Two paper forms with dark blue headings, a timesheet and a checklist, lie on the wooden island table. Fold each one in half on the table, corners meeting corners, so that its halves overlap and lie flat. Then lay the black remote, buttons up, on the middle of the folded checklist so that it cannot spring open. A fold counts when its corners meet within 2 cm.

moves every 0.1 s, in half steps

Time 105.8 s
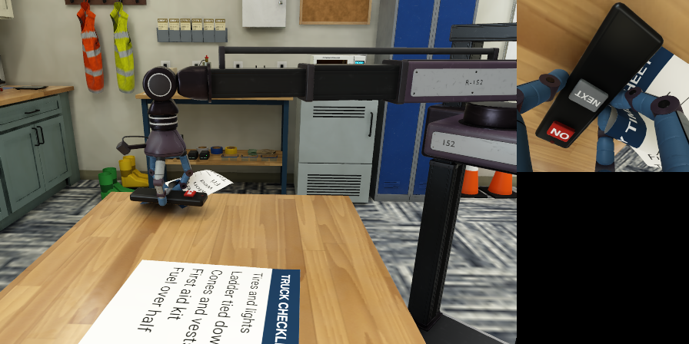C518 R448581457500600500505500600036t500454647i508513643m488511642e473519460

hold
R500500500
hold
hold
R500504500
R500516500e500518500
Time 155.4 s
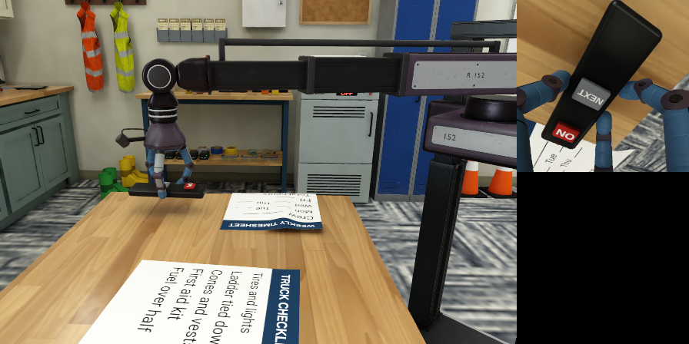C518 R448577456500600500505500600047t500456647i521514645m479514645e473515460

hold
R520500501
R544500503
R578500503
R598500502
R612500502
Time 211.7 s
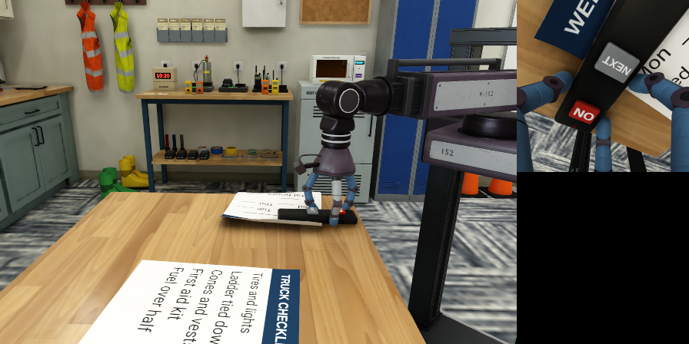C518 R541587443500600500503500600059t500458646i530519646m470518646e563525453

Rt500520495i482487493m518487493
Rt500523494i487487494m514486494
Rt500522494i491486495m508486495
Rt500521495i493485496m507486496
Ri493484496m507485496
Rm506484495
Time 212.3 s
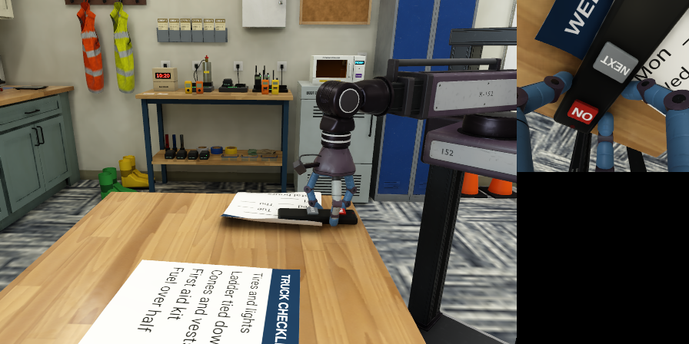C518 R541587443500600500503500600048t500458647i522517645m478516645e563525453

Rt500522494i494484495m506484495
hold
Ri496484496m505485496
hold
Ri497483496m504484496
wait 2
R500488500i498483496m502484496e498488499
R500472500e498472499
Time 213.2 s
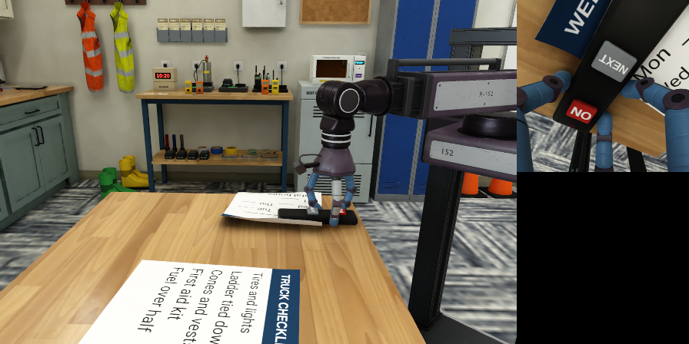C518 R541586443500600500503500600049t500457647i523515645m478515645e563525453

R500456500e498456499
R500452500e498452499
R500460500e498462499
hold
hold
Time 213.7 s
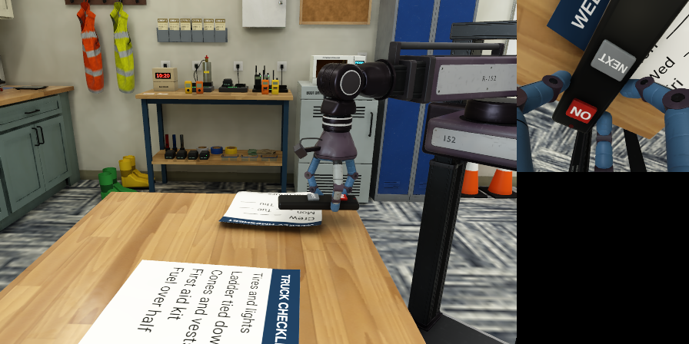C518 R541578443500600500503500600049t500457647i523515645m478515645e563516453

hold
R460502506500502500500
R424500512500504500500
R393500518500506500500
R389500518500508500500
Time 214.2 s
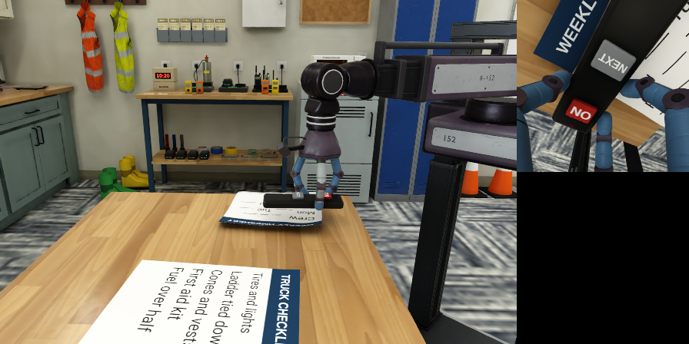C518 R530578445501600500505500600049t500457647i523515645m478515645e553516454

R389500518502508501500
R389500518502508501500
R389500518502508501500
R398500518499508502500
R430500513
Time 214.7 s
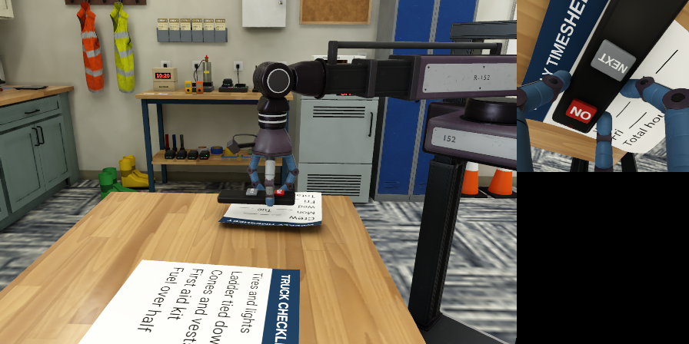C518 R506578449501600500511499599049t500457647i523515645m478515645e529516456

R465500506
hold
hold
hold
R500506500e501506498
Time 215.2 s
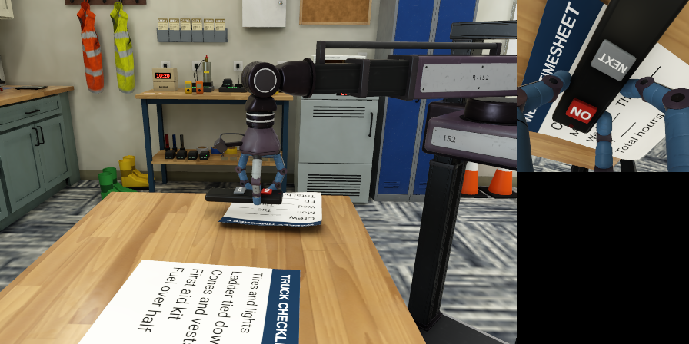C518 R501578450500600500512500599049t500457647i523515645m478515645e525516457

R501518498e501520498
R501534498e501536498
R500546500e501546498
R500546500e500546500
R500532500e500532500
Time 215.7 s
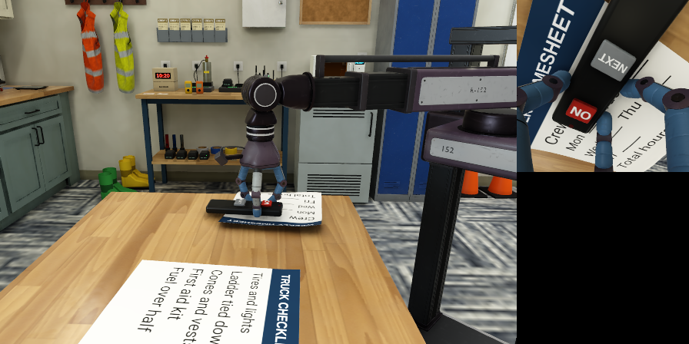C518 R501586450500600500512500599049t500457647i523515645m478515645e525523457

hold
hold
Ri485490492m513490493
hold
hold
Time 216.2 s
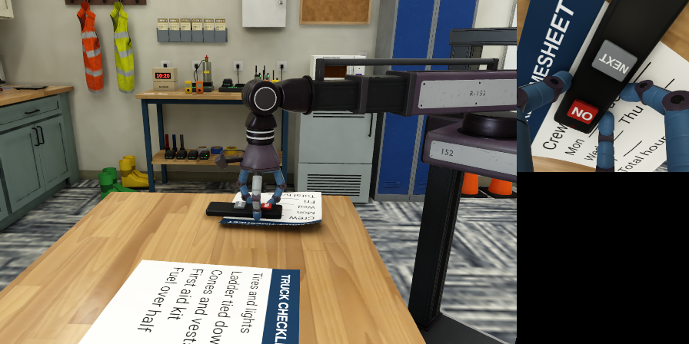C518 R501587450500600500512500599045t500458647i518516643m481516644e526525457

Rt500522494i491488495m511487494
Rt500511498i496494498m505494498
Rt500499500i501499500m499500500
Rt500499500i502500500m498500500
Rt500498500i502500500m497500500
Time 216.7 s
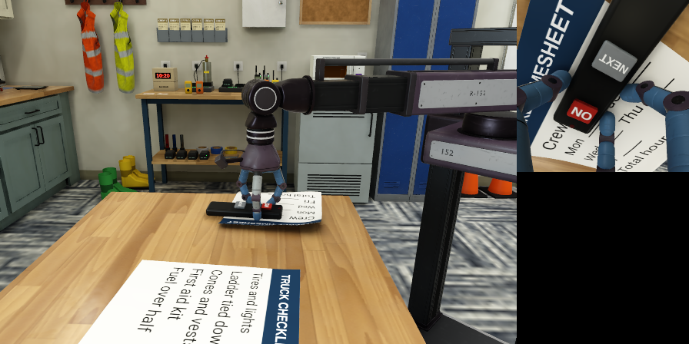C518 R501587450500600500512500599049t500456647i520517644m480518644e526525457

Rt500499500i503500500m497501500
Rt500498500i503501500m497501500
Rt500492500i516506502m486506502
Rt500491499i521508502m483506502
Rt500494500i517506502m484505502
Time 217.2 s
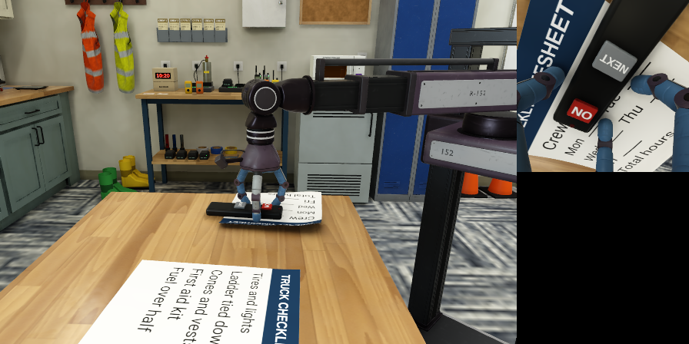C518 R501587450500600500512500599075t500447646i536523646m466523646e526525457

Rt500500499i509502501
Rt500503500
Rt500505500m498500500
hold
hold
hold
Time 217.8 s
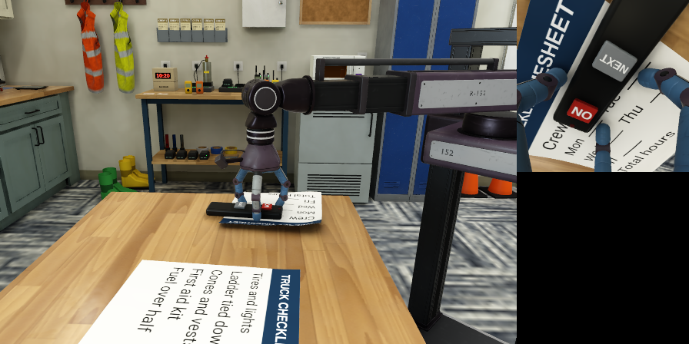C518 R501587450500600500512500599080t500452646i541524646m459524646e526525457

hold
R500496500
R500482500e498482499
R500466500e498466499
R500452500e498454499
R500454500e498454499
